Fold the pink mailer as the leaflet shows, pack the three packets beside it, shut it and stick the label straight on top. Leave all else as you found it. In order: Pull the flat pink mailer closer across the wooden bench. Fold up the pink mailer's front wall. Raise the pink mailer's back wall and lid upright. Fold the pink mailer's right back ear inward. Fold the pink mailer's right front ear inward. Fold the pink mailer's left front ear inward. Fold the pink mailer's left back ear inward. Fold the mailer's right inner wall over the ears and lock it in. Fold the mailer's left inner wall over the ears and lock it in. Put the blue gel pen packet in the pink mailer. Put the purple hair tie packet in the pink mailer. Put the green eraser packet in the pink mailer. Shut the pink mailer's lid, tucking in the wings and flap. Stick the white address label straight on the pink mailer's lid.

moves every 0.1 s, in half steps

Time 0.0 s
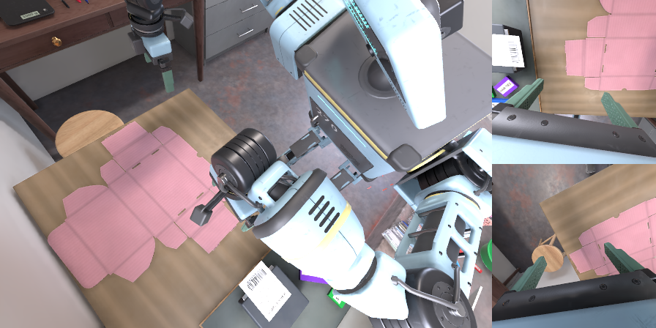C562 R458623374499600501557501418110e494563442 L510629289500600500443500582110e570586243

hold
B500499500
B499496501
B498492503
B497488504
B496485504
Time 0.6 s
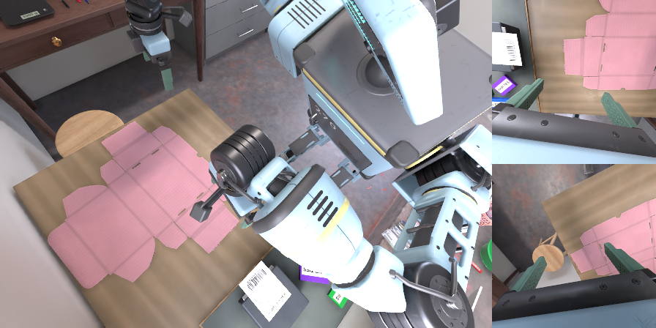C562 R457623376499600501558501418110e493563444 L509629291500600500442500582110e569586246

B495482505
B495478507
B494475508
B493472509
B493469509
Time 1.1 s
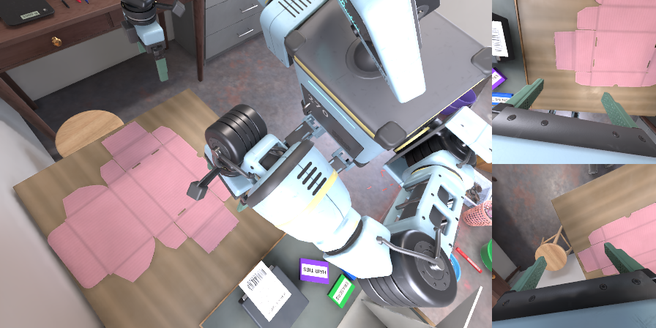C562 R453623383499600501560501420110e486563453 L507629299500600500440500580110e568586257

B492467510
B492466511
B491464511
B491464511
B491462512
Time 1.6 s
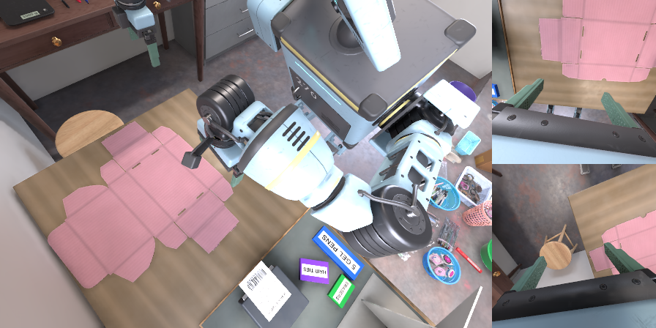C562 R444623396499600501563501422110e475563467 L502629315500600500437500578110e565586274

B491462512
B491462511
B491463511
B491463512
B491465511
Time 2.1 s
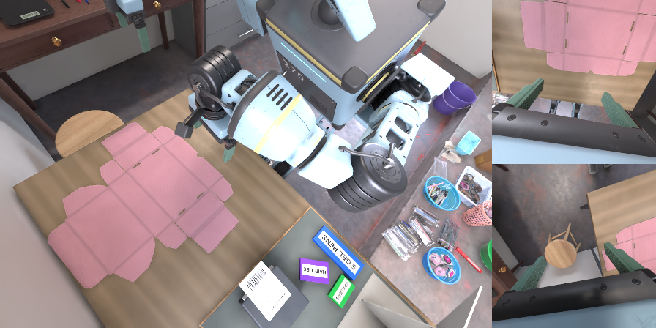C562 R435623408499600500567501425110e463563480 L496629330500600500434500575110e561586292

B492466510
B493468510
B493471509
B493474508
B494476507
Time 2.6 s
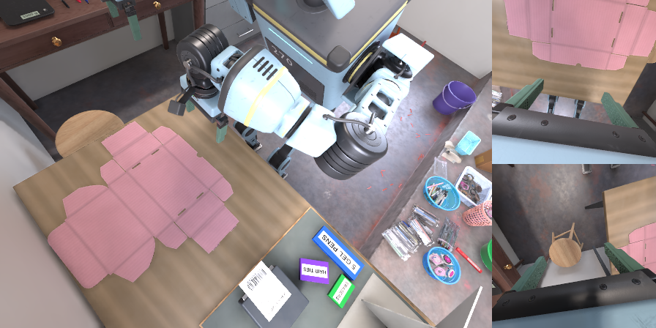C562 R427623418499600500569501428110e452563491 L491629343500600500431500572110e557586306

B495479507
B496482506
B497486504
B497490503
B498494502
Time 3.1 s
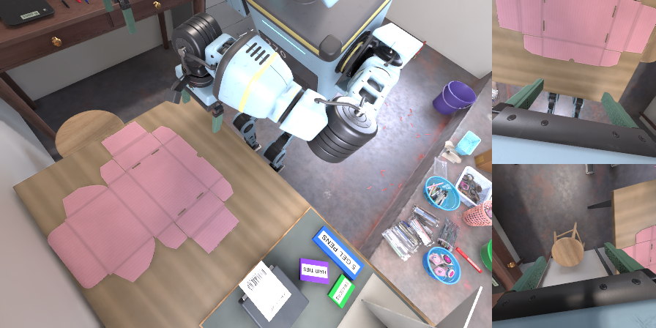C562 R422623424499600500571501429110e446563497 L488629349500600500429500571110e555586314

hold
hold
hold
hold
hold
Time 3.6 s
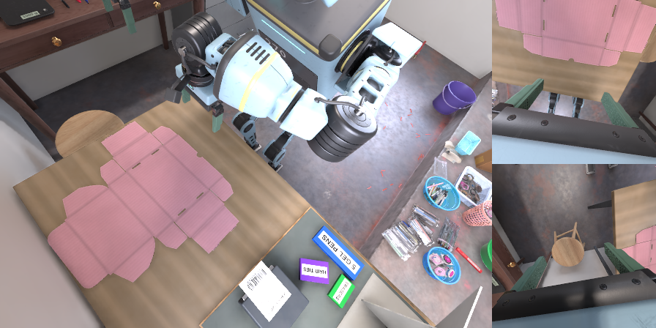C562 R422623424499600500571501429110e446563497 L488629349500600500429500571110e555586315

hold
R500490500e504486500 L500490500e496516500
R500472500e508464498 L500472500e490526501
R500456500499500502500e510450499 L502458501e487520506
R500450500e510446499 L502452501e487510511
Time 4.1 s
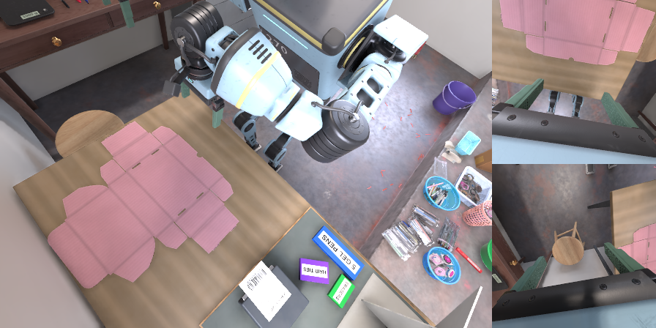C562 R422618424499600500571501429110e447556497 L488623349500600500429500571110e553589315

R500450500e509446496 L500452500e487504514
R500458500e507450495 L500458500e489502515
R500474500501500498500e503458495 L500474500e492506514
Re500478496 Le493514512
hold
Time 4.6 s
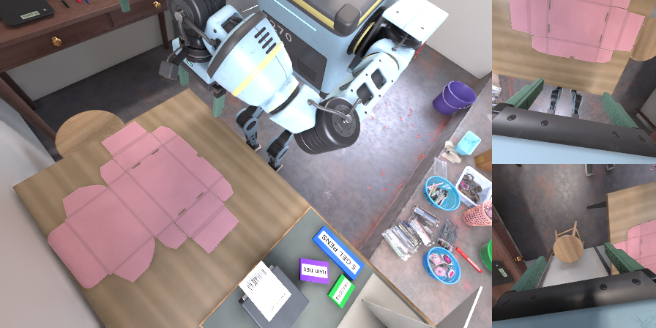C562 R422608424499600500571501429110e449544496 L488614349500600500429500571110e551591319

hold
L500496500500500500500
hold
hold
hold
R497500501
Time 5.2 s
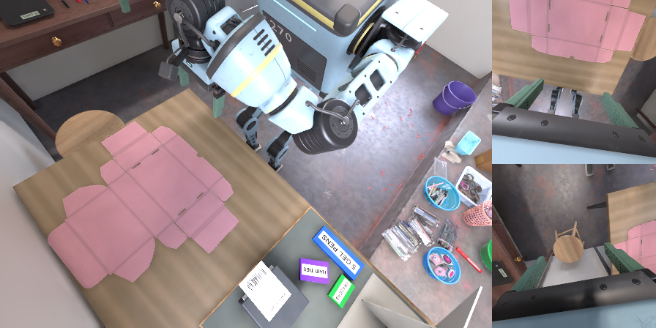C562 R422608424499600500571501429110e449545496 L488614349500600500429500571110e551592319

R494500503497500501500
R490502506496500502500
R486502508495498504500
R483502509494498506500
R479502508493500505500
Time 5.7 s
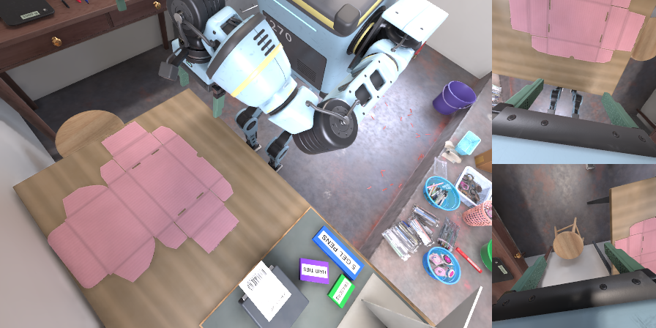C562 R419609426496600496571500430110e449547499 L488614349500600500429500571110e551592319

R477502512492498507500
R473504514490498508500
R470504515489498507500
R469506517488498509500e497536533
R467508518488498512500e498540536
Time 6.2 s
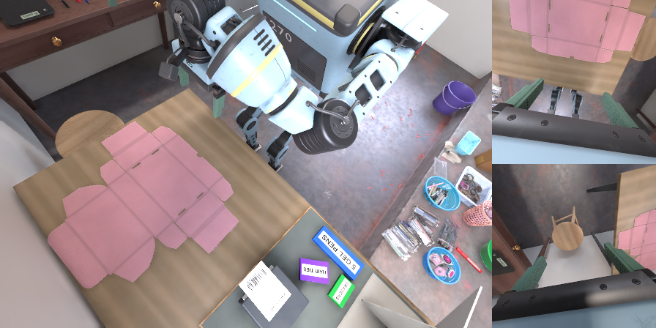C562 R411610430489598485573498431110e449553507 L488614349500600500429500571110e551592319

R464508518488498512500
R464510518486496513500
R463512520486496513500
R463514520485496514500
R461514519485498517500
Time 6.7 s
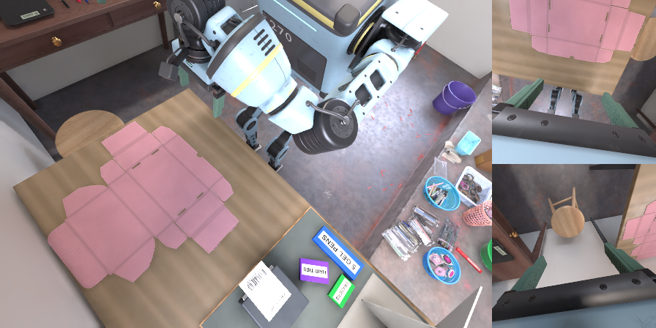C562 R400613435477593471575498434110e449566518 L488614349500600500429500571110e551592319

R462516517485498517500
R462518517485496517500
R462520517484496519500
R464522514484498519500
R466524510484498519500
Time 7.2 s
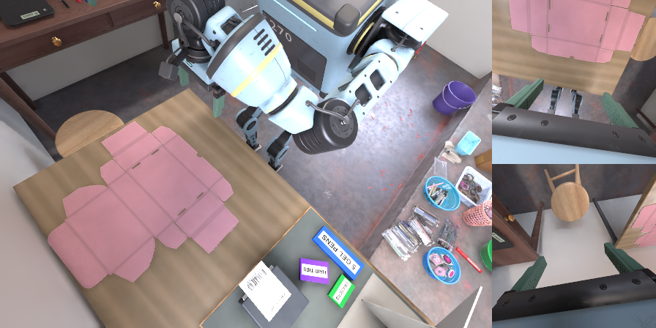C562 R390618439463583458577501436110e452584526 L488614349500600500429500571110e551592319

R468524507485496521500
R470524503484496523500e516588509
R472524500486498524500e519594504
R475526495486498524500e519594495
R478526490486498524500e520592489
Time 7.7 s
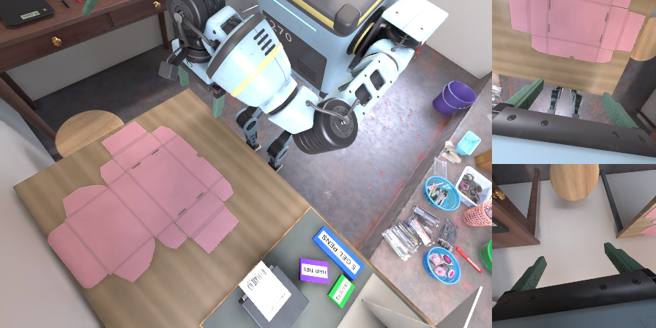C562 R382625440449566445578510438110e456608528 L488614349500600500429500571110e551592319

R481524484486498524500e521592480
R482522476487500527500e523594469
R481524461486500529500e521592459
R482524436485496533500e516584449 L500502500
R484522412486494536500e504560446
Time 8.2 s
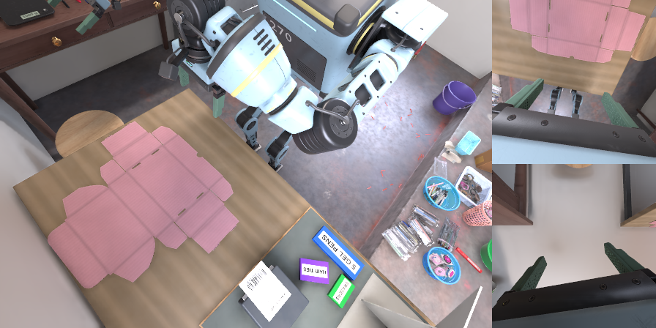C562 R376632428435541437575523438110e461633518 L488614349500600500429500571110e551592319

R493516401487490534500e493536452
R505512401490486533500e488522458
R514506397490484533500e486516457
R521498392490482533500e483514450
R528490384490478533500e478512443
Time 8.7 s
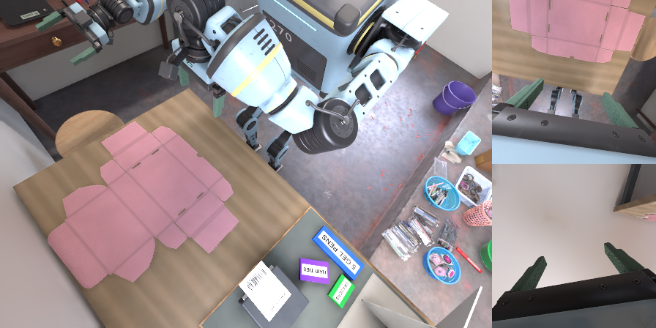C562 R379633399436513424573541445110e458640504 L488614349500600500429500571110e551592319

R538482379491476534500e476508437
R550474371492474537500e473502431
R565470369494470538500e473496427
R579470368496464539500e473490427
R593470373499462541500
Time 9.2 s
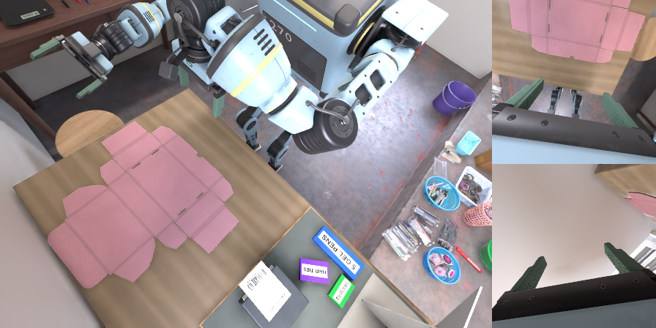C562 R397626363461489409567564463110e451641485 L488614349500600500429500571110e551592319

R606478379502460540500
R615484387506458541500e474472429
R620494398510456543500
R627508405513452545500
R622518418518454545500e481456433
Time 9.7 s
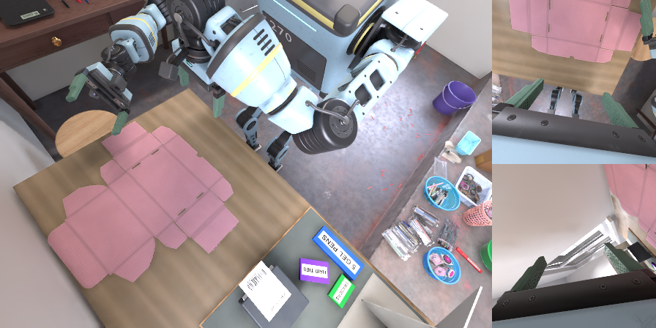C562 R429624334506489401545589493110e445633465 L488614349500600500429500571110e551592319

R611530437520456544500e485456438
R600540452524458546500e486452441
R586550464526460547500
R570556476528464547500
R549562487531468546500e493448452
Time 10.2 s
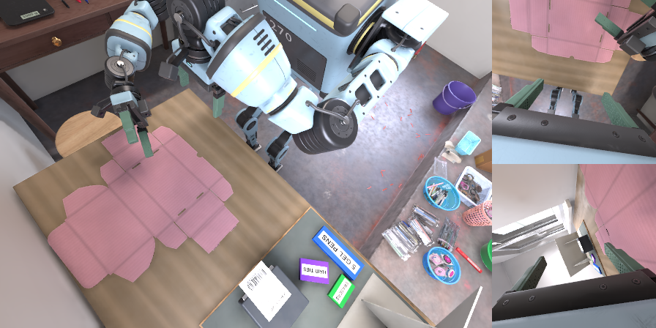C562 R453637323540523411499597525110e442620449 L488614349500600500429500571110e551592319

R532562498533470547500e496450456
R513560505533476547500e496448459
R492556509533480547500
R478548515531484546500
R464542518530486543500
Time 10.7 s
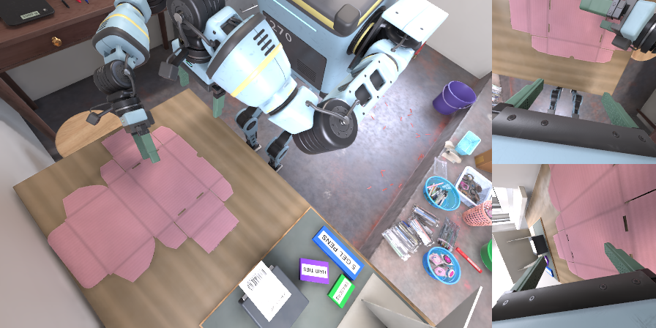C562 R454651325538561431456578545110e442606438 L488614349500600500429500571110e551592319

R452532523530490543500
R445524523529494542500
R437514524527496541500
R435504524524500537500
R435496524521502535500
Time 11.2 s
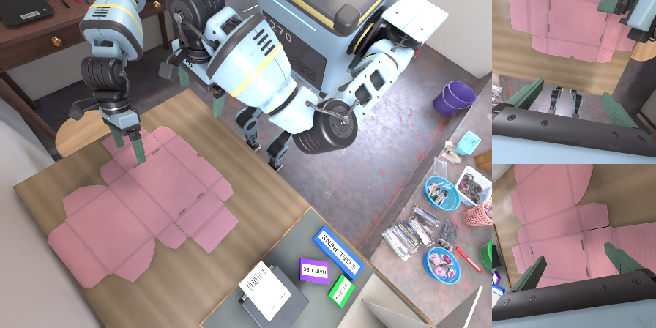C562 R437657332509588454429538559110e443594431 L488614349500600500429500571110e551592319

R436492523520502533500
R442486520517502531500
R446482517514502527500
R450482517514504524500
R459484515511504520500
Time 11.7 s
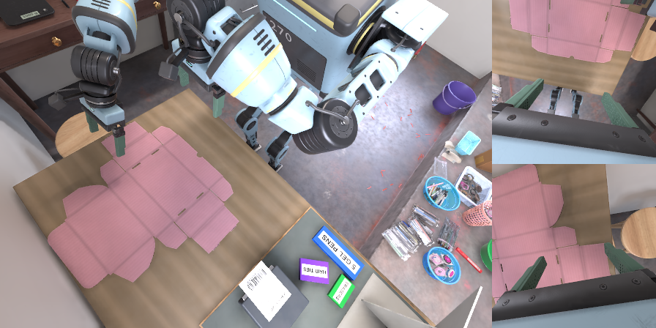C562 R422653337484593468424509565110e445586428 L488614349500600500429500571110e551592319

R468484511507502516500
R474488508507502511500
R483490506505502507500
R491494504501502505500
hold
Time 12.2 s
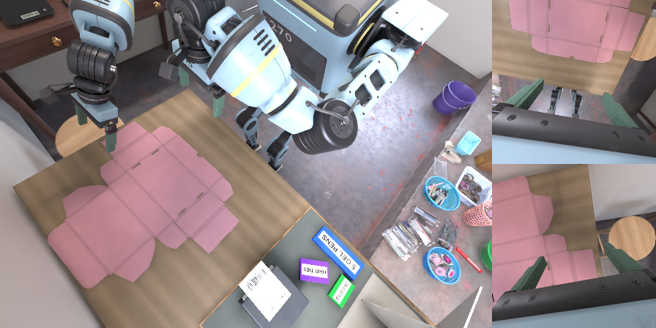C562 R417650339475593472425500566110e446583427 L488614349500600500429500571110e551592319

R500500500500500500500
hold
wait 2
R500502500500500500478 L497506494500500500483
R500506500 L482534459499496506500e523488481
R500510500500500500464 L468564421497492512473e542480467
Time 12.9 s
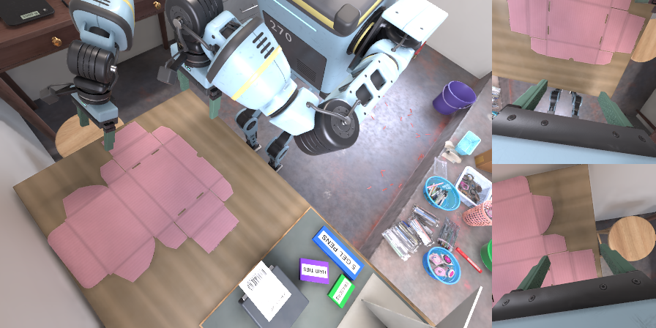C562 R416651339475593472425500566089e446583427 L486617346498600500429499570093e552591317

R501512498 L467574397496490514500e547500467
R501510498500500500470 L476574391494492515482e538522474
R500512500 L486570390489494515500
R498510499500500500471 L492566387486496515484
R500512500 L500564384486498513500
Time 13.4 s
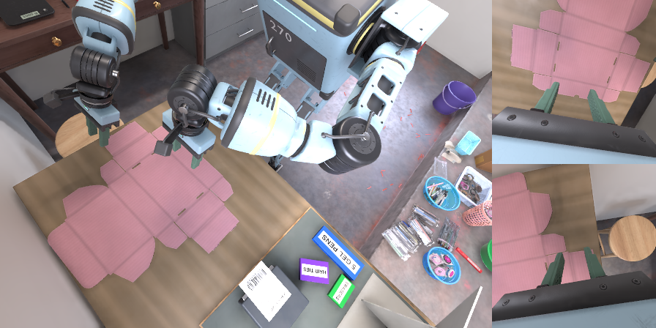C562 R416654339475593472425500566032e446585427 L481637317485599492425494565048e563596310

R502510501500500500489 L509560382484498512485
R502506501 L519556384482498510500
R500502500 L527554382482500508486e545518482
L535550381482502508500e547514483
L537542394483502506500e543514486
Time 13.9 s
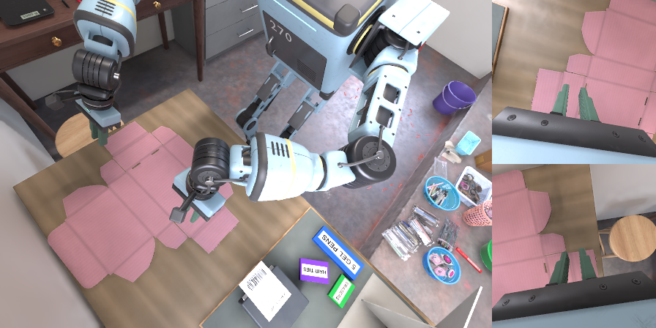C562 R417655339475593472425500566021e446586427 L487652284477595477425498566020e575602306

L526524436488500505500
L509508480495500501500
hold
hold
R487538495 L492536479
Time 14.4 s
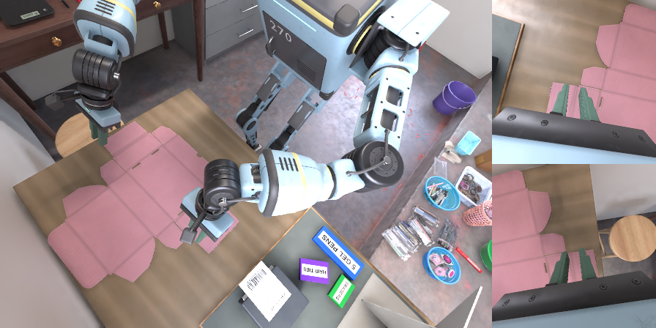C562 R417655339475593472425500566021e446586427 L490655276475593472425500566020e579603305

R477570489 L485568459
R478574490 L488570465
R487550495 L494548483500502500500
R497532501 L499534495
R501522503 L500524500
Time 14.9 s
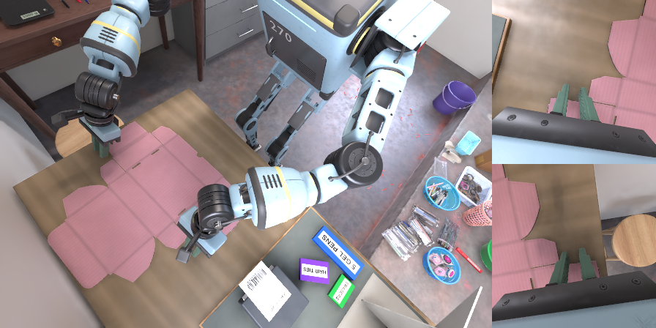C562 R413671337475593472425500566021e450597422 L487670269475593472425500566020e573610308

R501514510 L501514510
R506506522 L505506524
R514500543500502500500 L509500544
R519502562 L509500563500502500500e524498491
R522502573500502500500 L511500572
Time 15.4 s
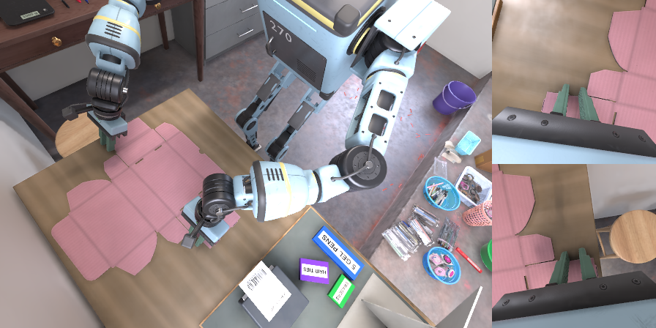C562 R415672345475592472426500567021e443593431 L489671278475593472426500567020e577611307

R526502575501502498500 L510500573
R523502571 L512500567502502501500
R518502564503502499500 L511500560
R516502563e483482548 L512502558501502498500
R516502563500502500500e485482549 L511502557501504498500
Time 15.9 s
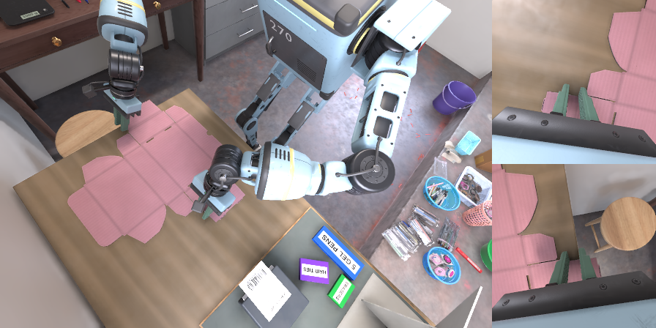C562 R421672364474593473427500568021e436587448 L492671296475593472427500568020e582612306

R516502560500502500500 L511500557
R516504560501502498500 L512500555
R516504560 L511500553502502501500e503500499
R515504562503502499500 L511500553
R516502560 L512500555500502500500
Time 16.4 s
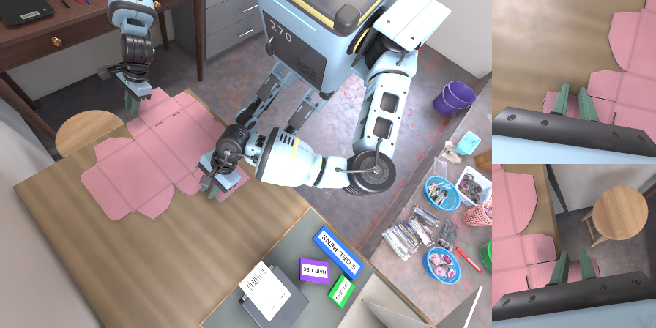C562 R425672381474593473428500570021e433585463 L495671311474593473428500569020e583613306

R517500558500502500500 L511502557
R515500553e497510556 L511502553501502498500
R511498544e500514548 L510500543
R505496526 L505496524500502500500
R501490510 L500490507
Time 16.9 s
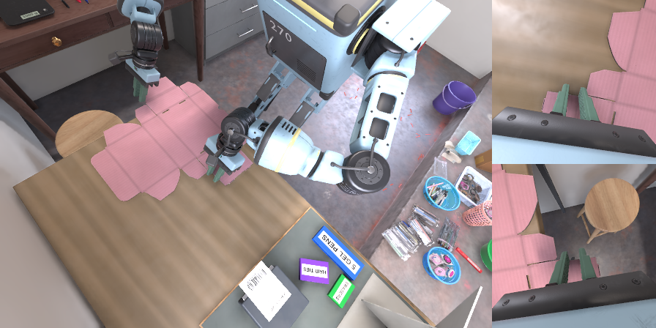C562 R429672393473593473429500570021e432586476 L498671323474593474429500570020e582615307

R501484503 L500484500
R502476497503502499513 L502474501500500500508
R518476485506502494500 L507474520
R539480472511500490525 L512478547500500500513e490492501
R557488462514500487500 L519482583499500502500e477498507
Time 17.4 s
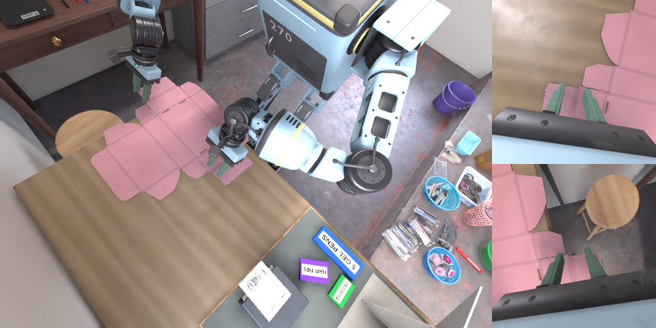C562 R433666391477595477429500571047e432583472 L499665328474593473429500571038e581613306

R571494454516500484527 L525482612498500503514e462510517
R580498450517500482500 L528490623498500503500e450522526
R582500446517500482533 L526496622497500505516e439526536
R587504442516500484500 L523500623495500504500e429528546
R585508446514500485523 L518500620495500504512e414502552
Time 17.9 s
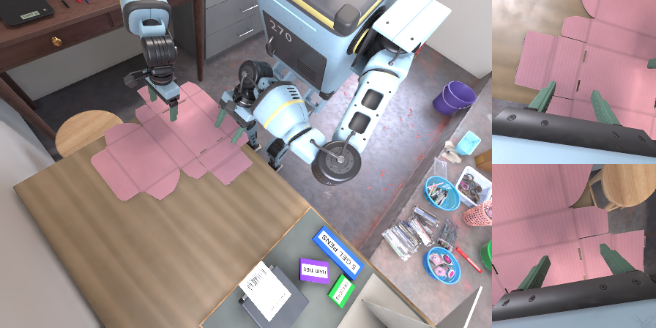C562 R455666377492599493429500571097e436583448 L506663361470591470429500571067e566618315

R573508455513500486500 L516502607496500507500e408470550
R555508465509500489500 L513502596496500507512e409454553
R530506480 L512504598495500504500e405454572
R510500492501500498500 L514504599495500504500e407454584
R500500500 L509504561e445474558
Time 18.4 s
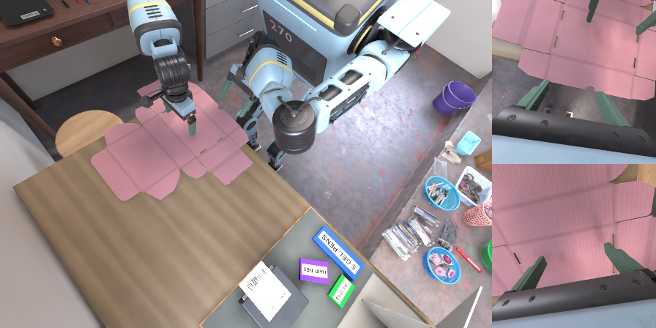C562 R467668369500600500429500571110e441585435 L510664389465587465429500571090e540608333

L502502520499500502500
hold
hold
hold
hold
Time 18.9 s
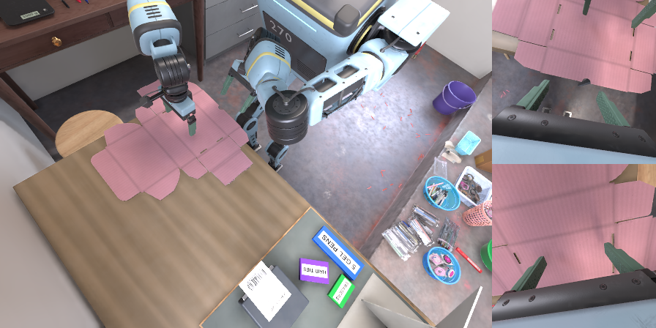C562 R467668369500600500429500571110e441585435 L510664391464587465429500571090e538607335

R496512495500502500500 L499536497495500504500e488488512
R493526492 L497570494490502508500e484498523
R496532495 L493562492492502509500e493514517
R498530499 L491542488496502507500
R500520500 L483522481
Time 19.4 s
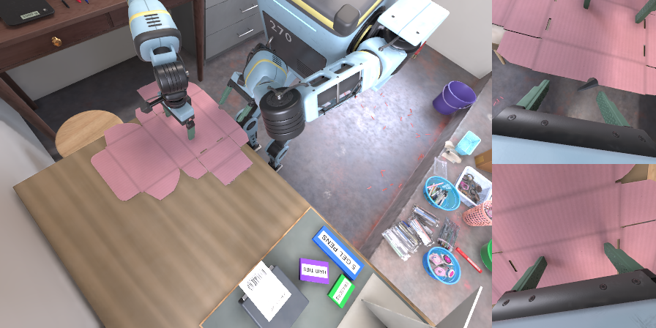C562 R467672368501600500430501571109e442589434 L509677389459582460430500572090e536608338

L476506477
R499518502 L481480482
L486458487e500466488
L479448481
L471448471
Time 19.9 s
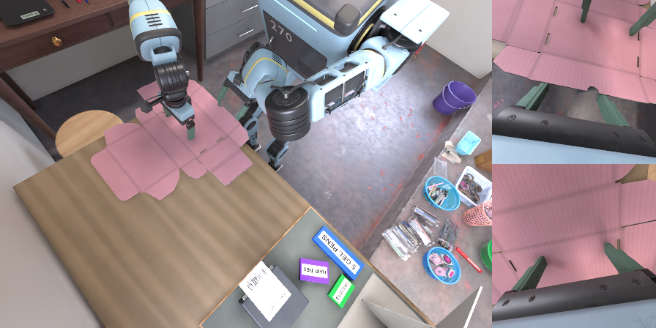C562 R466672368500600499430501571109e442589434 L505670386459583461430500572090e538603334

L459456462
L454470457
R499518502 L451486453497500501500e514476480
L452498451
R499518502502500501500 L458514457e516510484
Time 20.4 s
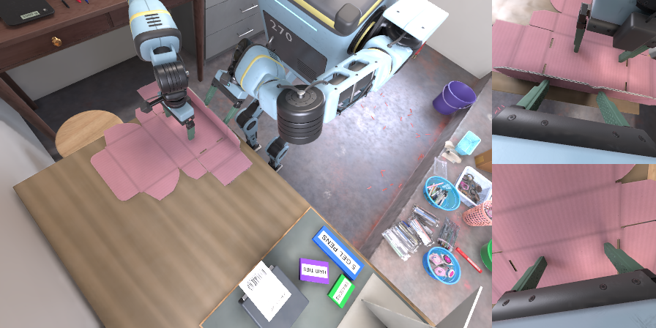C562 R466672368500600499430501571109e442589434 L495664376459582460430500572090e541596328

L466524466
L480518479
hold
hold
hold
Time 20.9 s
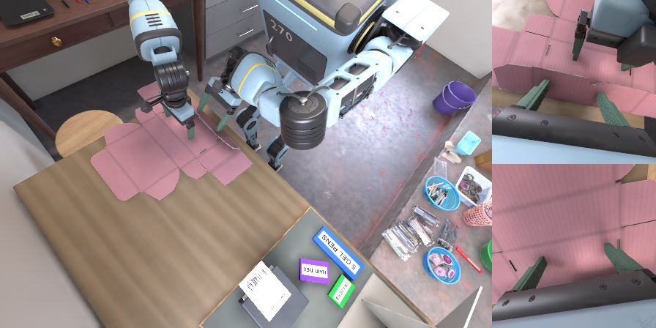C562 R466672368500600499430501571109e442589434 L491667372459582460430500572090e543598327

hold
hold
hold
L507492504
L515476514
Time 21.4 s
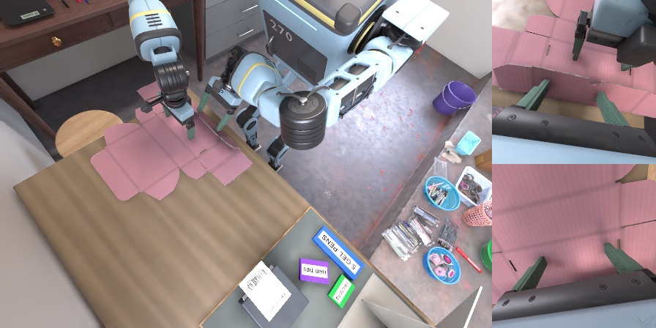C562 R466672368500600499430501571109e442589434 L491666372459582460430500572090e543598327

R499516502 L511456509
R495512504502500501490 L498442499e500464496
R485498510 L491452492e502464492
R472482516502500501480 L486472487502500497500
R462468522 L478502478507500492500
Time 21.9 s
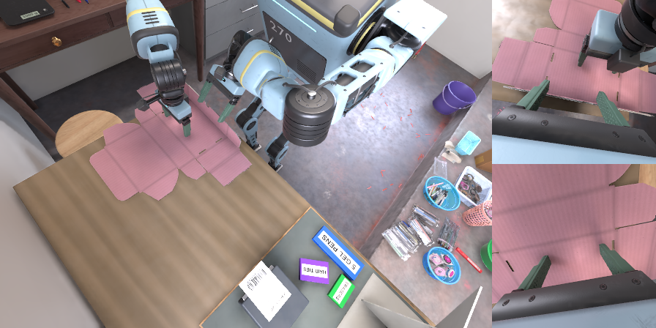C562 R463671369500600500430500572089e440588437 L492655372460583461430500572090e543592325

R453466526500500500484 L469526470511500490500
R434480529493500492500 L469536470508500491500
R415496531486500480481e474508580 L473534475
R401504535477498468500 L477532480
R399506534470498457484 L482528483
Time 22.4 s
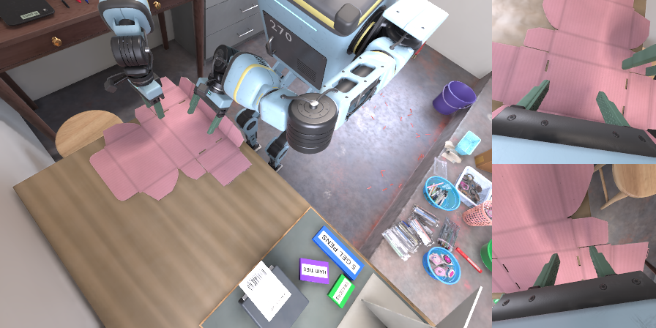C562 R443666377514598489431518570057e434588456 L484663365465587465430500572090e546596323

R415506527466498455500 L488526488
R436506518467496458494 L492526493
R465512508470496460500 L498524496
R488520500473496463500 L500524500
R502528497477496472500 L500526500e498510503
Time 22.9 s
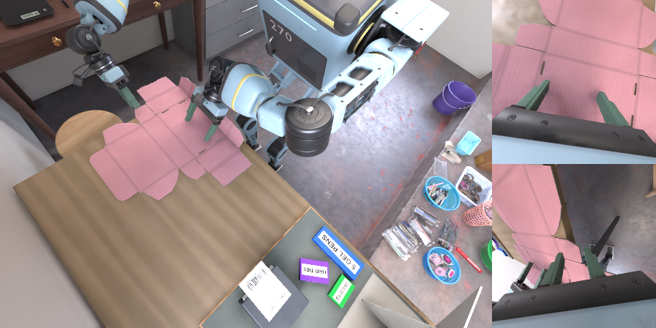C562 R428669382551578464446562557038e434604467 L482670363465587465430500572090e546600324

R506530494483496481500 L500524500e498508503
R505520496491498488500 L500514500e499506502
hold
hold
hold
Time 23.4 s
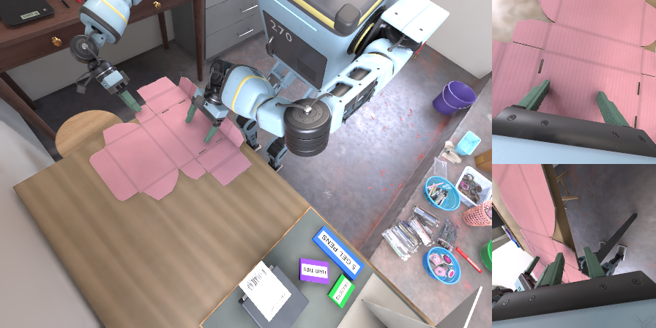C562 R429673381559570459451571551038e435610465 L482671363464586465430500572089e546601324

R514502485
R526498471500500500496
R522484474
R512468484504498500481 L500516500
R517468480510496503500 L500516500
